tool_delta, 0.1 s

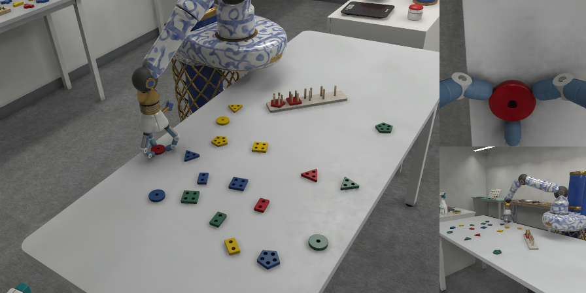R -257 833 1191, 0 100 0, 51 0 -86, 44, tips 0 -31 133, 26 15 133, -26 15 133. Base. Camera 833, -4 57 82, 100 7 0

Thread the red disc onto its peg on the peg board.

R500500503500500500482t500508496i489494494m510494494 B500500500
